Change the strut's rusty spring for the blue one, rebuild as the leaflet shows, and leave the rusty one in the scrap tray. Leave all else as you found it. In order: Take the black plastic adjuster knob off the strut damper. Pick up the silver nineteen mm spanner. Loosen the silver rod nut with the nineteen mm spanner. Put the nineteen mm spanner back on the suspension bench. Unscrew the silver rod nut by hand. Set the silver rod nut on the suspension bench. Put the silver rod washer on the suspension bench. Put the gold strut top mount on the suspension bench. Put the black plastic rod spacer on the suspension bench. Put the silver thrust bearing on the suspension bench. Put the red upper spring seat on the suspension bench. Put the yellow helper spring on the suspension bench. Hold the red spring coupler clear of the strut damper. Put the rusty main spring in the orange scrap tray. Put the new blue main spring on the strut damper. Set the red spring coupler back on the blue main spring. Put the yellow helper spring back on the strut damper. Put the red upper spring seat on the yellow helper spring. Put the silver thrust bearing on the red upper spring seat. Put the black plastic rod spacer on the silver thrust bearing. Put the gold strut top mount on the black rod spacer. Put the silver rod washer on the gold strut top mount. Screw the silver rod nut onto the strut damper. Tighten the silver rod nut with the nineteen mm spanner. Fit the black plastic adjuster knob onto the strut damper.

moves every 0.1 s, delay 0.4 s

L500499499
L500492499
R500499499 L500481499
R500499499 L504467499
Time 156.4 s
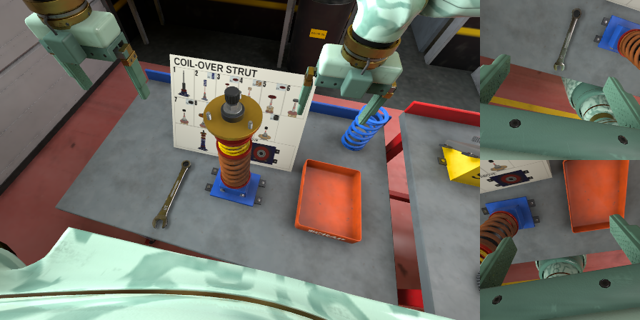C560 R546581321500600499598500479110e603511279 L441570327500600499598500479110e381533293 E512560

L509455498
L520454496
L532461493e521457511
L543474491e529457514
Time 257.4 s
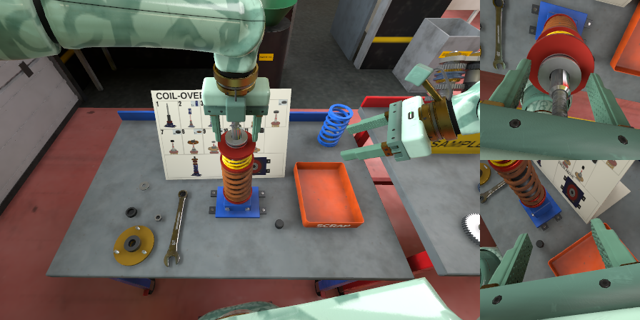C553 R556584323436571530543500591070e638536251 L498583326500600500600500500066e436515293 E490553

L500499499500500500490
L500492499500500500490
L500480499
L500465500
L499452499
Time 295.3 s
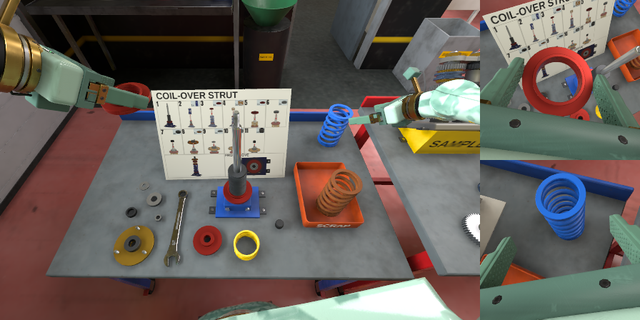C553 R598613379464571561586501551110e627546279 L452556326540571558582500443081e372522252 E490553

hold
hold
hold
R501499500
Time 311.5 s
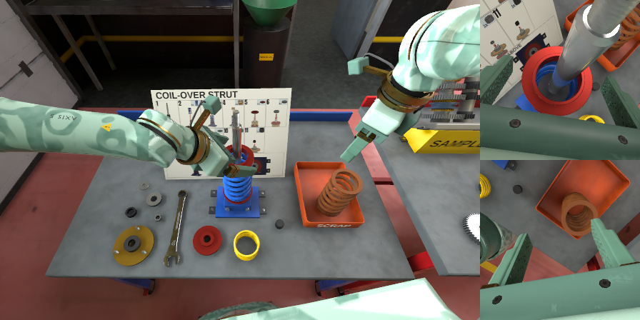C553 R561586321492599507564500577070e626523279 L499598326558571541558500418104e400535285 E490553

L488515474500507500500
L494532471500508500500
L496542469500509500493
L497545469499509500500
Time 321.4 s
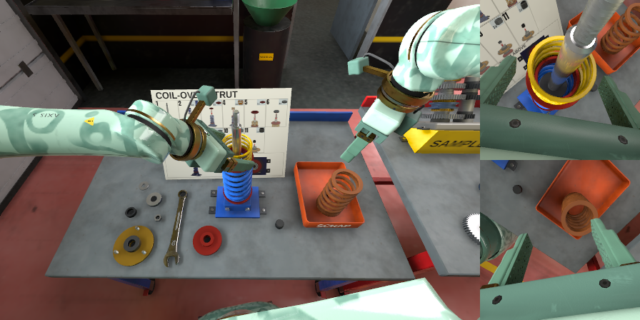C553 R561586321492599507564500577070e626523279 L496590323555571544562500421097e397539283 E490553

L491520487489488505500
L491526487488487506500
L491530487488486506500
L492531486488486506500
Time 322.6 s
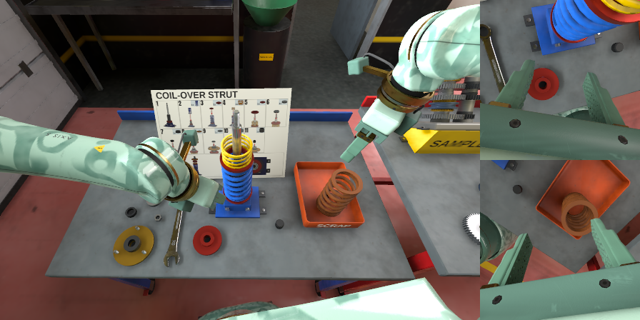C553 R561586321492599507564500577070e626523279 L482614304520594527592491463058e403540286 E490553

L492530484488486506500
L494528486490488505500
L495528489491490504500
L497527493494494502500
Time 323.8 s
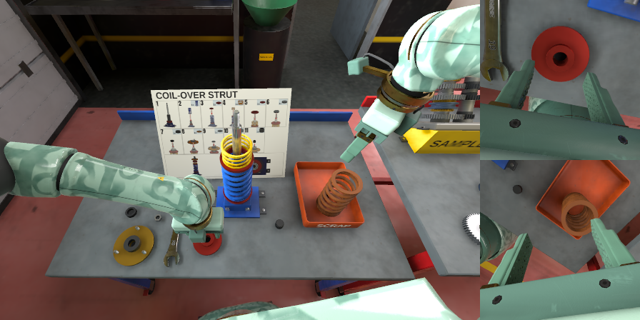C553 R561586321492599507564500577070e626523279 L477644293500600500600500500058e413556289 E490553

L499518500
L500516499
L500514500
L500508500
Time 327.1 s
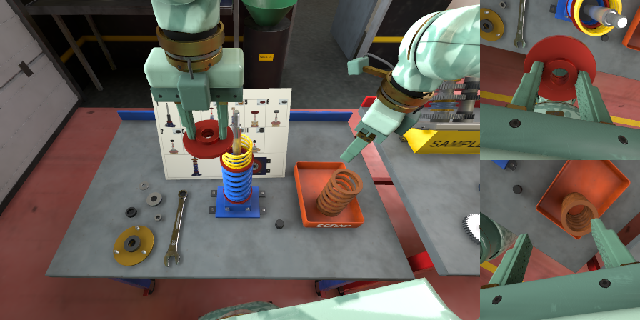C553 R561586321492599507564500577070e626523279 L488561310500600500600500500039e420501285 E490553

L510511516
L505516508
L501513502
hold
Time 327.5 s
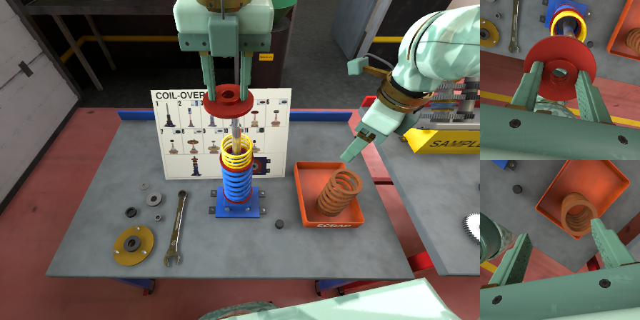C553 R561586321492599507564500577070e626523279 L496553322499600499600501500039e433498286 E490553

hold
hold
L500508499
L500518500e496515506
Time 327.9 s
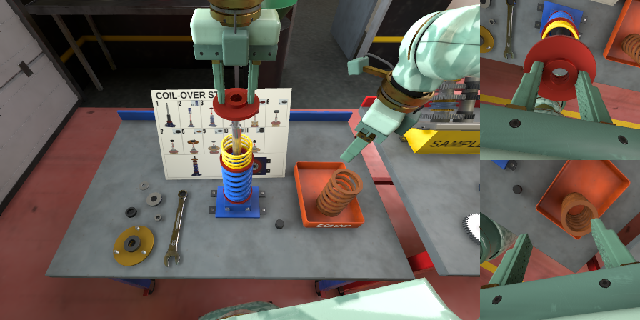C553 R561586321492599507564500577070e626523279 L498559325500600500600500500039e437502289 E490553

L500528500e496520508
L500534500e497519507
L500537499
L500535499
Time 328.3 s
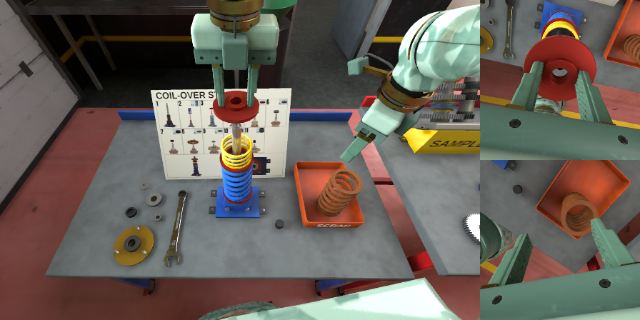C553 R561586321492599507564500577070e626523279 L498562325499600500600501500039e436505290 E490553

L499528499
L500521499
L500514500
L500509500500501500500
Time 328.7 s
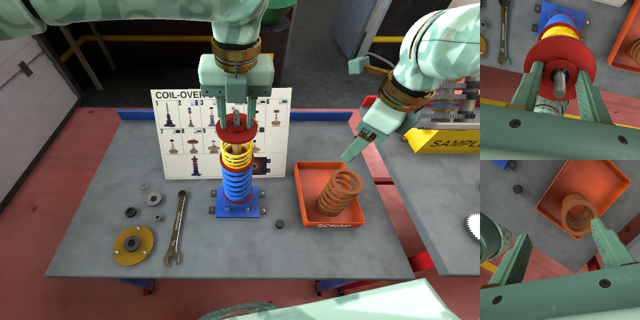C553 R561585321492599507564500576070e626523279 L499575325499600500600501500039e435511292 E490553

L500506499500503500500
L500505499500506500500
L500503499500512500500
L499503499500519500500
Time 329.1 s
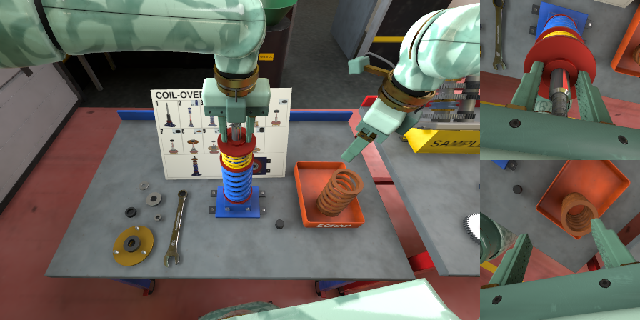C553 R561585321492599507564500577070e626523279 L498584325500600500600500500039e435517294 E490553

L499503499499522500500
L500502500499522500500
L500502500500517501500
L500502499500510500500
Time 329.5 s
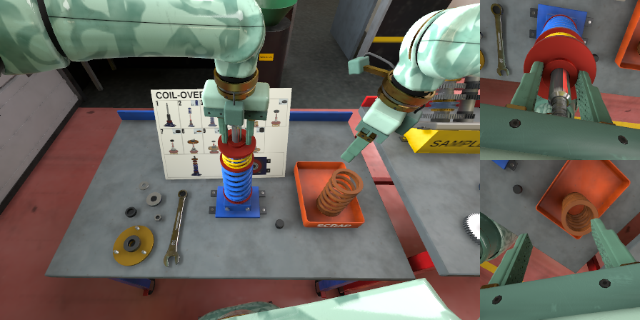C553 R561585321492599507564500577070e626523279 L499585325500600500599500487039e435519295 E490553

L499502499
L499502499500501500500
hold
hold
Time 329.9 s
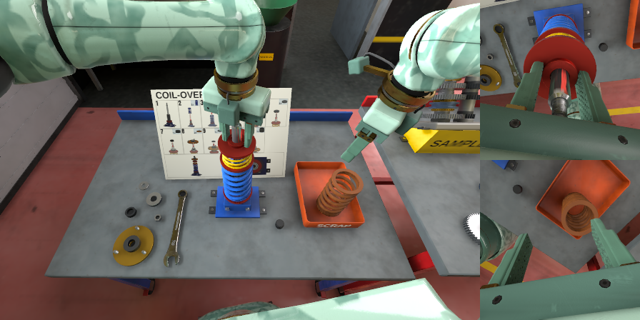C553 R561585321492599507564500577070e626523279 L499585325500600500592500460039e434522295 E490553

L500499500
hold
hold
hold
L500500499500500500519
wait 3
L499496500
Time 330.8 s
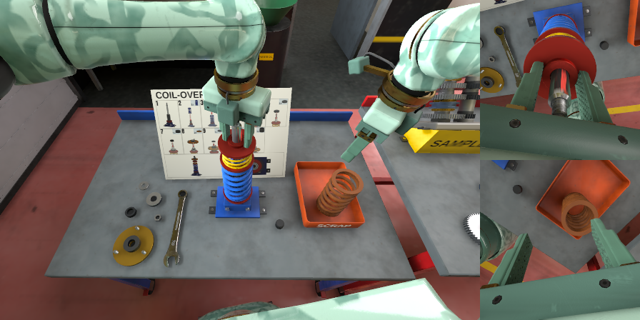C553 R561585321492599507564500577070e626523279 L499585325500600500591500459039e434522295 E490553

L499486499
L500473499
L501459499
L500451499
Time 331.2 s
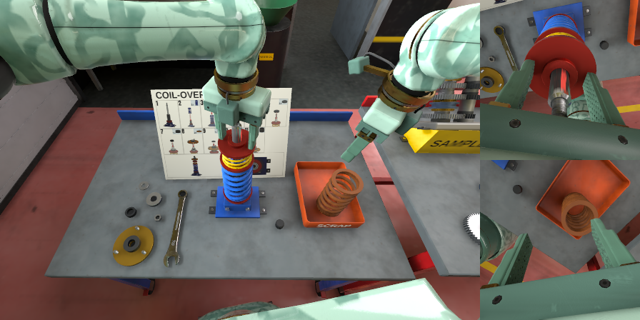C553 R561585321492599507564500577070e626523279 L499585325500600500591500459058e434522295 E490553

L500453499
L499465497500500500508
L496484493500499500500
L492504487500497500500
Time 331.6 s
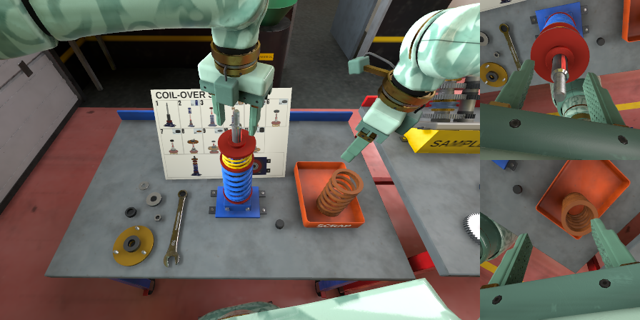C553 R561585321492599507564500577070e626523279 L498569325500600500591500459058e434513293 E490553

L487522481500496500500
L483534477500495500500
L479541476499495500500
L476543480499495500500
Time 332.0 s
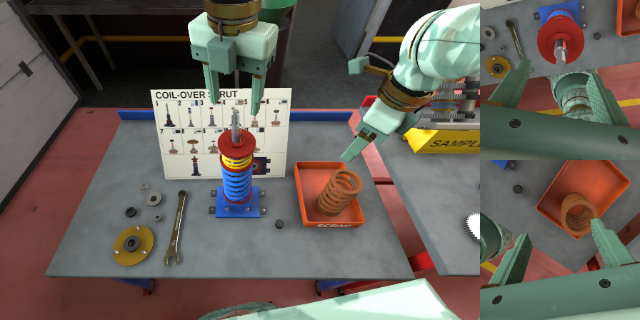C553 R561585321492599507564500577070e626523279 L497561323500600500592500460066e434507291 E490553

L471544486500495500500
L467544493500495500500
L465542499500494500500e469531495
L463541504500493500500
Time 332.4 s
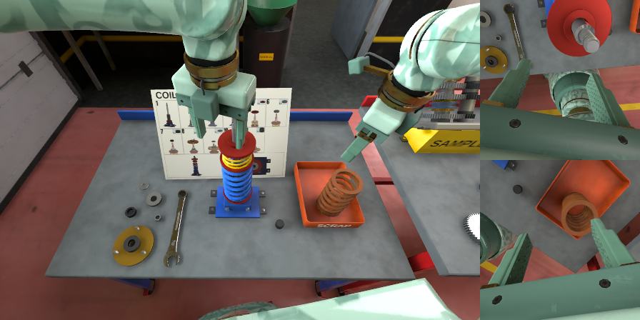C553 R561585321492599507564500577070e626523279 L489578313500600500595500468066e421513290 E490553

L462540507500493500500
L462539509500494501500
L462538510500494501500
L462537512500494500500
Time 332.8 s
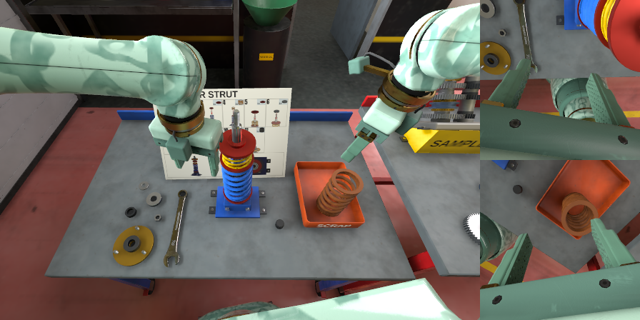C553 R561585321492599507564500577070e626523279 L474596312500600500597500476066e408526288 E490553

L461537513500494500500
L461536514500494500500
L461536514501494500500
L461536513501494500500
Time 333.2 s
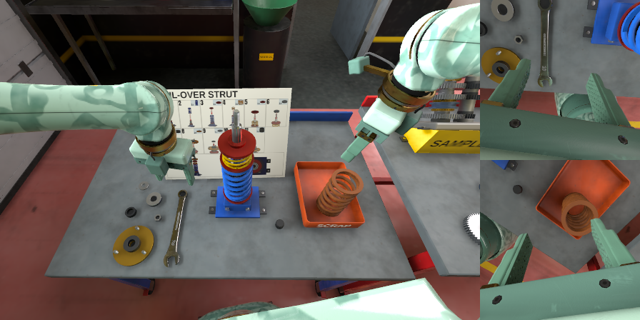C553 R561585321492599507564500577070e626523279 L460611316500600500599500484066e400534285 E490553

L462536513501495500500
L466534512501495500500
L476528509501496500500
L486524505
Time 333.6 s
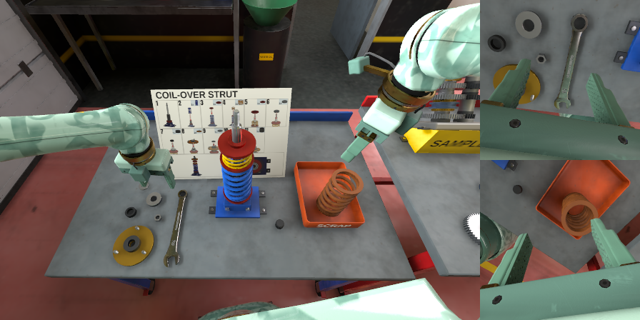C553 R561585321492599507564500577070e626523279 L441629322500600499600500494066e392547278 E490553

L494523503
L498520501
L500511500
hold
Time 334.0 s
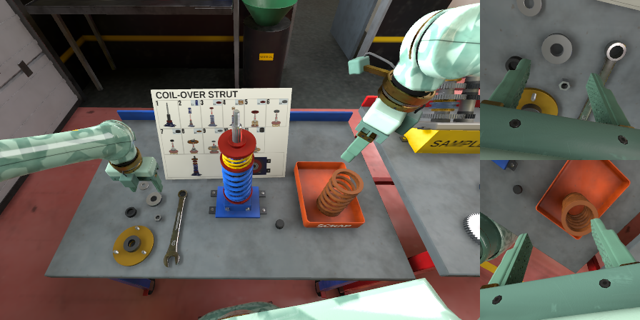C553 R561585321492599507564500577070e626523279 L430642326500600500600500499066e391555275 E490553

L501499500500499500500
hold
hold
hold
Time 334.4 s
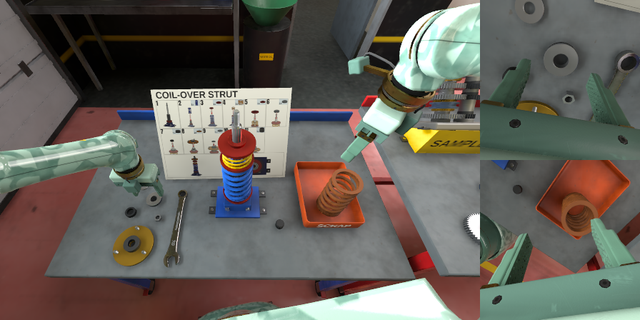C553 R561585321492599507564500577070e626523279 L430648326500600500600500499066e392558275 E490553

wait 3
L501508500
L501516500
L500519500
L499518500
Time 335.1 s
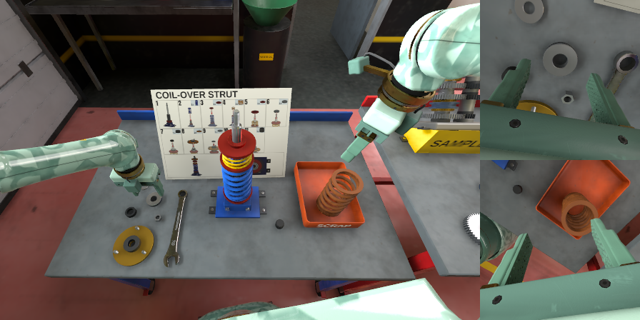C553 R561585321492599507564500577070e626523279 L430648326500600500600500500066e393558276 E490553

L500516500
L500514499
L500508500
hold
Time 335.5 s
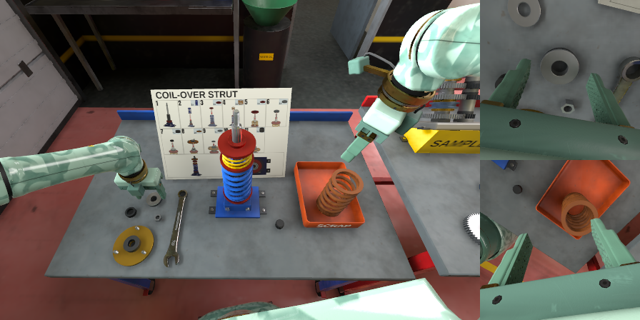C553 R561585321492599507564500577070e626523279 L430655326500600500600500500066e395562276 E490553

hold
L500499499500500500460
L500499500500500500460
L500499500500500500460
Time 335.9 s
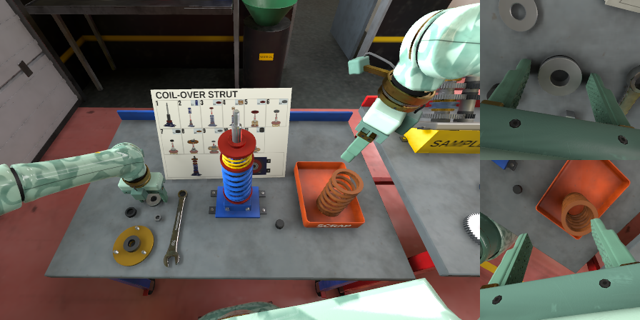C553 R561585321492599507564500577070e626523279 L430659326500600500600500500066e397565276 E490553

L501499500500500500490
L500497499500500500490
L500487499500500500490
L501474500
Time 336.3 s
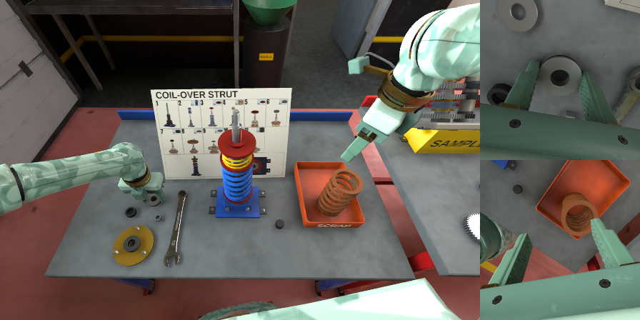C553 R561585321492599507564500577070e626523279 L430659326500600500600500500047e397565276 E490553

L505460500e489475502
L511451499e490469504
L518447499
L523448499
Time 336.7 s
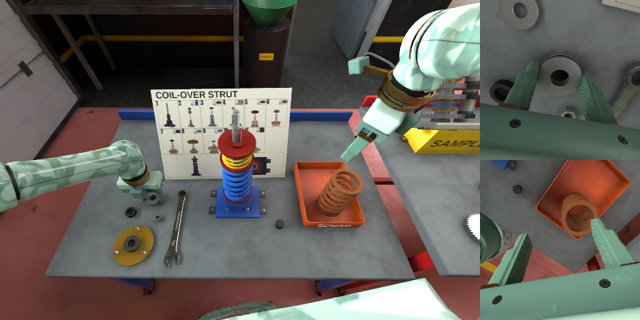C553 R561585321492599507564500577070e626523279 L430654326500600500600500500047e395562276 E490553

L526449499
L526449499
L527449499
L527449498
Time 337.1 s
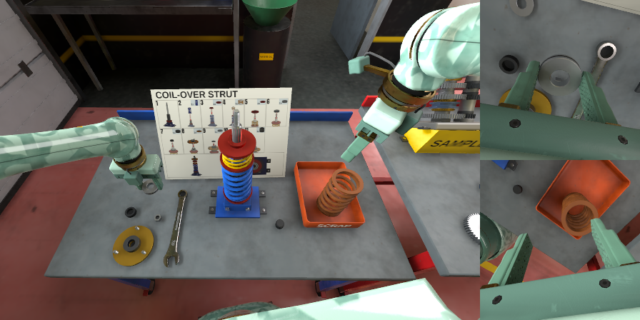C553 R561585321492599507564500577070e626523279 L436635326500600500600500500047e392552277 E490553

L527448498
L526448499
L527449499
L528449499500500500500
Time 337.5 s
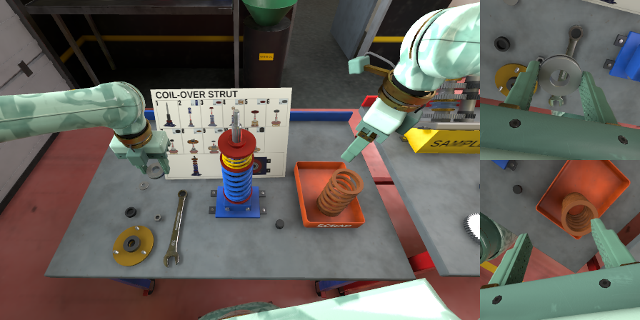C553 R561585321492599507564500577070e626523279 L448611326500600500600500500047e395537281 E490553

L529450499
L530451499
L531452499
L533453498
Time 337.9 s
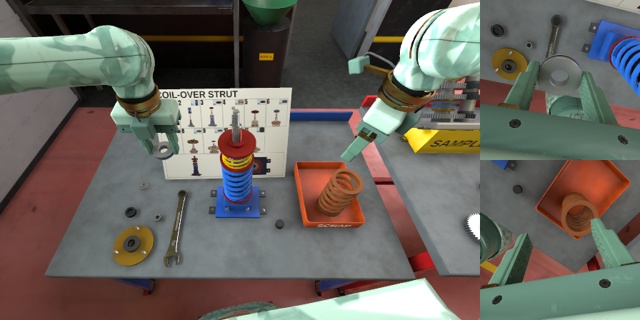C553 R561585321492599507564500577070e626523279 L459589326500600500600500500047e402523284 E490553

L536456498
L539460498
L542471499
L543482499
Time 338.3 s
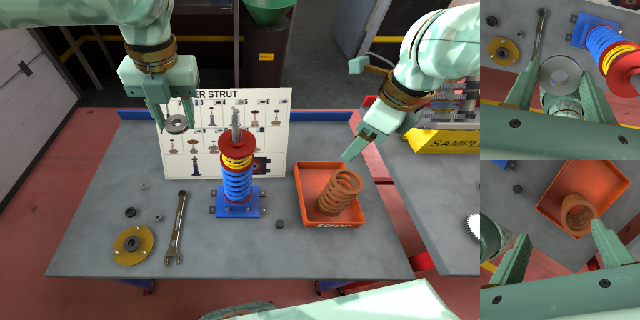C553 R561585321492599507564500577070e626523279 L471572326500600500600500500047e409513286 E490553

L538493498
L529501499
L518510499
L508516500
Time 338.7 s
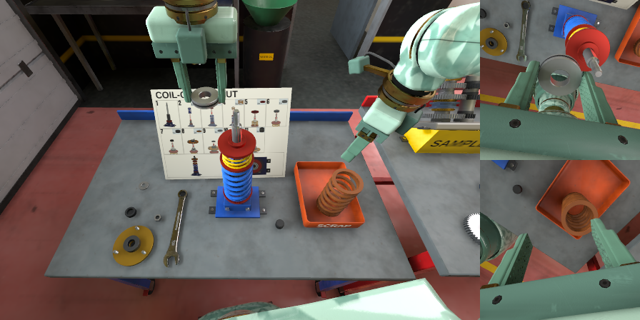C553 R561585321492599507564500577070e626523279 L488557325500600500600500500047e425502287 E490553

L502512499
L500504499
hold
hold
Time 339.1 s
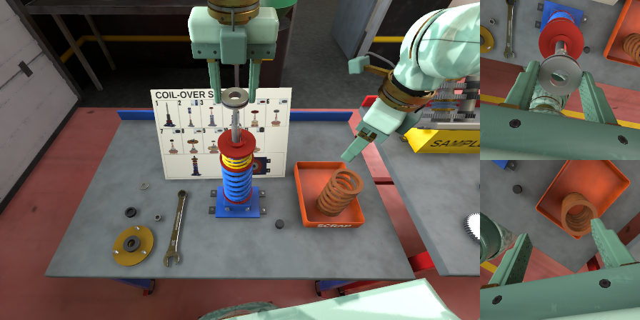C553 R561585321492599507564500577070e626523279 L499559325500600500600500500047e436502289 E490553

L499506500
L499515500
L499524500
L500529500
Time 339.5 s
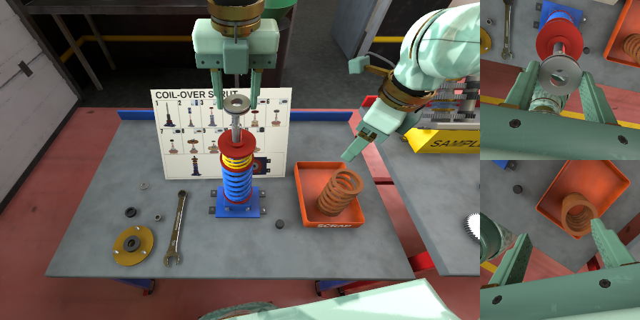C553 R561585321492599507564500577070e626523279 L499561325500600500600500500047e436504289 E490553

L500531499
L500530499
L500523499
L500516500
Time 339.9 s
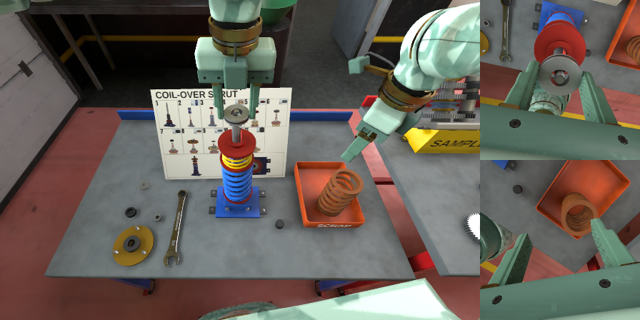C553 R561585321492599507564500577070e626523278 L499569325500600500600500500047e436507291 E490553

L499510500
L500507499
L500503499
hold
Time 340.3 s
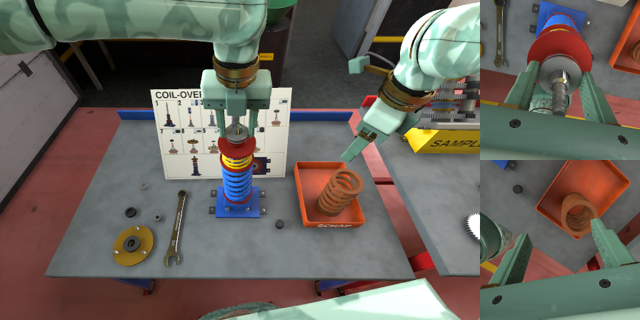C553 R561585321492599507564500577070e626523278 L499580325500600500600500500047e435514293 E490553

hold
L500499500
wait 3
L500500499500500500519
hold
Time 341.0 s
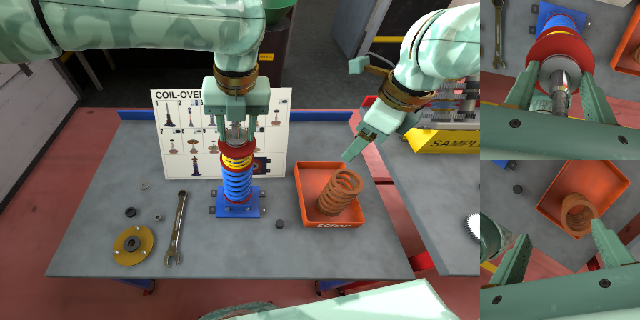C553 R561585321492599507564500577070e626523279 L499583325500600500600500500047e435516294 E490553

hold
hold
L500495500
L500484499
L500470499
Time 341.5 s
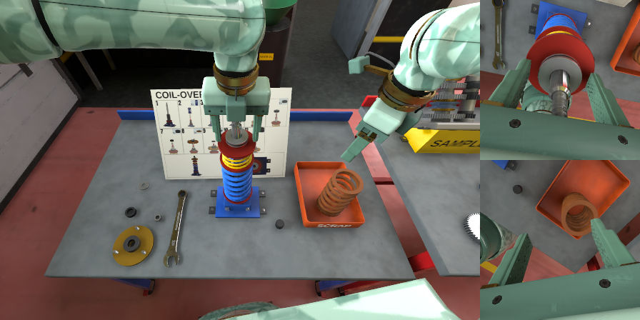C553 R561585321492599507564500577070e626523279 L499583325500600500600500500066e435516294 E490553

L500456499
L499450499
L496455499
L488467498500500500484
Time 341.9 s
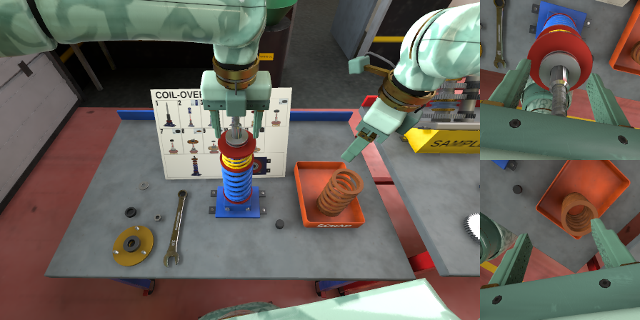C553 R561585321492599507564500577070e626523278 L499576325500600500600500500066e435512292 E490553

L473481496
L460493495
L451501495
L449510494
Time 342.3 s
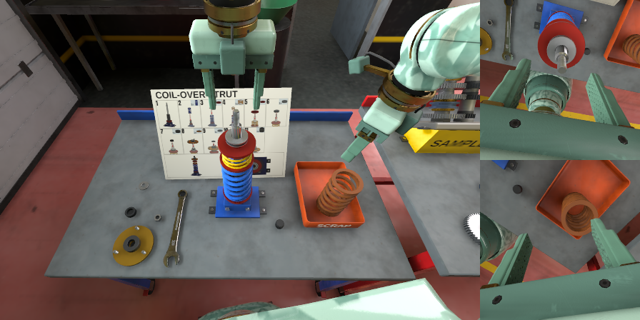C553 R561585321492599507564500577070e626523279 L497560325500600500600500500065e435504289 E490553

L450522494
L454532495
L457539495499500501500
L460542495
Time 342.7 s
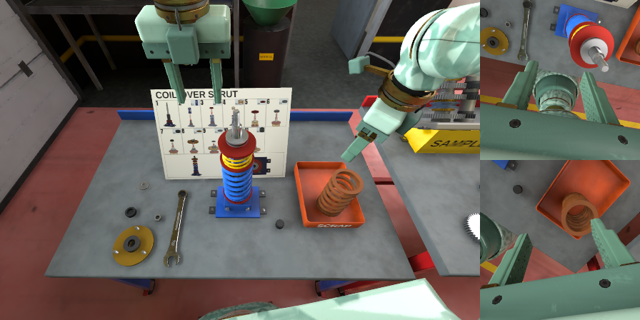C553 R561585321492599507564500577070e626523278 L480557323501600501600499500050e422501286 E490553

L462544495
L464545495
L466546495
L467546496
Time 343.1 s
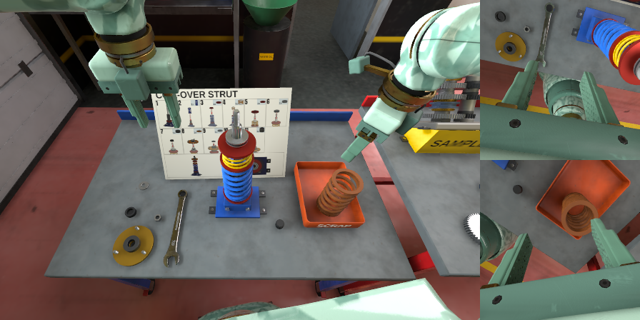C553 R561585321492599507564500577070e626523278 L459574321500600500600500500050e400512280 E490553

L467547496
L468547496
L468547496
L469547496
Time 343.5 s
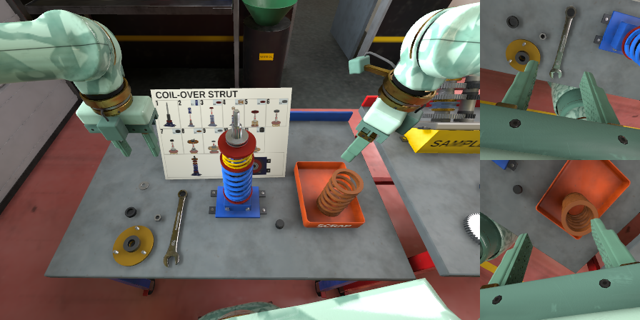C553 R561585321492599507564500577070e626523278 L446591319500600500600500500050e391522277 E490553

L469548496
L469548496
L469547496
L471544497
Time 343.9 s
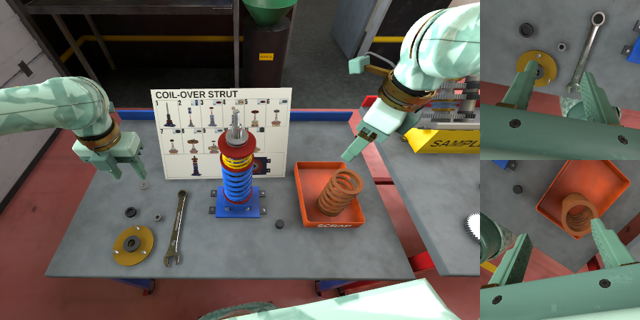C553 R561585321492599507564500577070e626523279 L431614317500600499600500500050e382538269 E490553

L478537498
L487531499
L494527499
L498521500
